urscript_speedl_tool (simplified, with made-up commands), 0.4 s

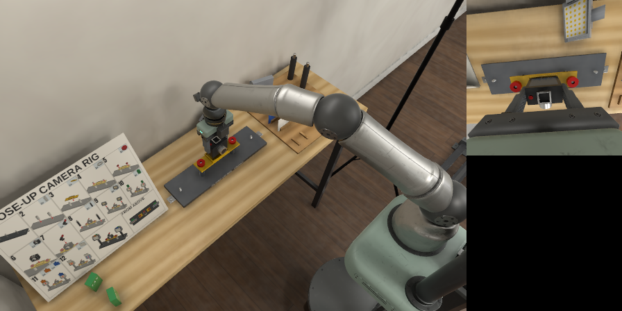R -49 935 713, 0 100 1, 74 0 68, 65. Base. Camera 1060, 1 82 58, 100 -1 0

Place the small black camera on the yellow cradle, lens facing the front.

speedl(in_tool([-0.006, -0.002, 0.012, 0.02, 0.02, -0.02]), a=5)
rq_move(129)
set_base([0.000, 0.000, 0.000])
